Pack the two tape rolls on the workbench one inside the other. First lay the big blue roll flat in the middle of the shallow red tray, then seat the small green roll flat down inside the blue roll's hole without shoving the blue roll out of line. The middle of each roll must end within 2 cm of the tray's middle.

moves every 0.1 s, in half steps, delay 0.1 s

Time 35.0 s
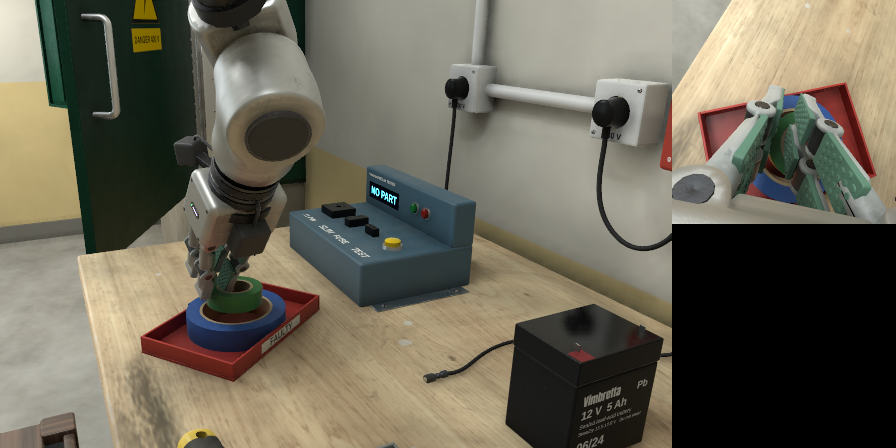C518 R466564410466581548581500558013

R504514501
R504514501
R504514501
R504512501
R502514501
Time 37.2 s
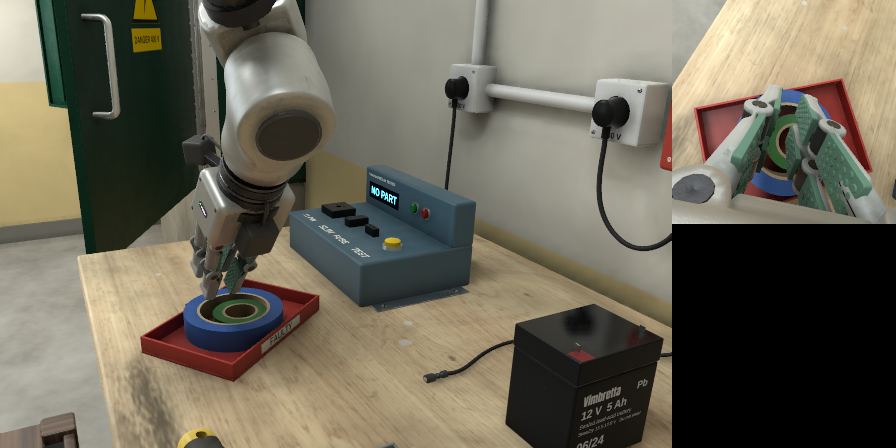C518 R469559409466581548581500558017

R514438476500500500540
R509456482500500500540
R506472490500500500531
R502486494
hold
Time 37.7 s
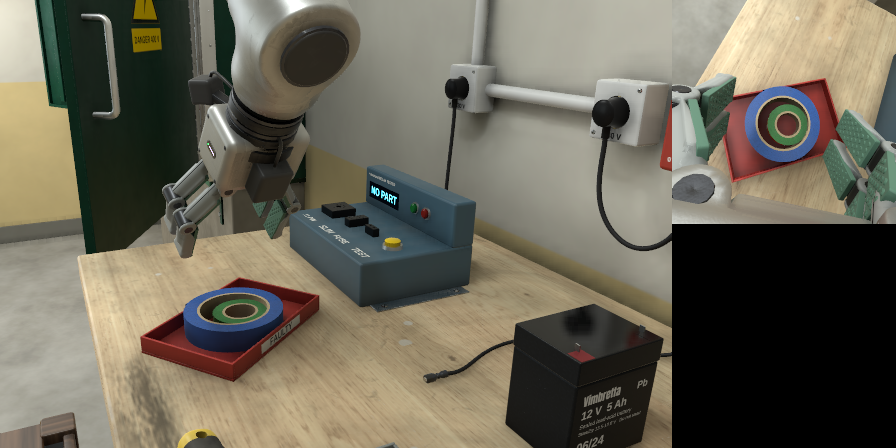C518 R472547405466581548582500558090

hold
hold
hold
hold
hold
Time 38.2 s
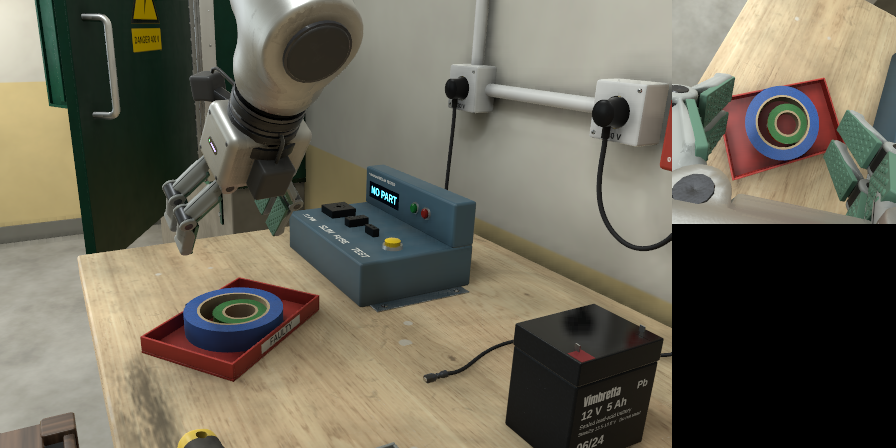C518 R472547405466581548582500558090

hold
hold
hold
hold
hold
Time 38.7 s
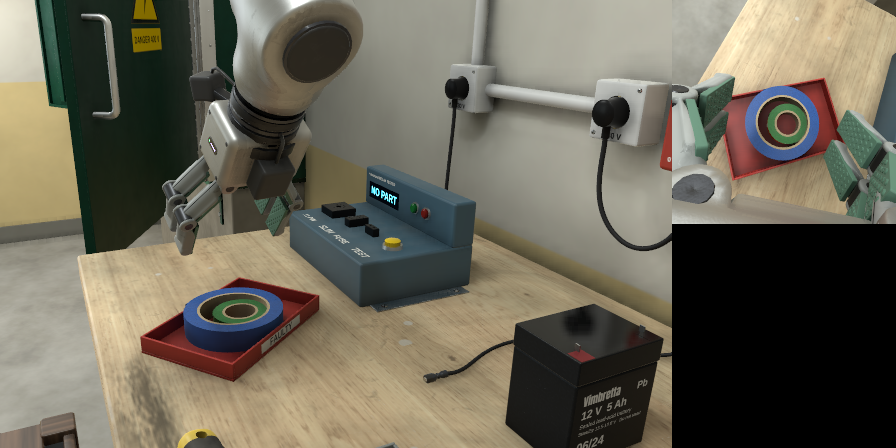C518 R472547405466581548582500558090

done
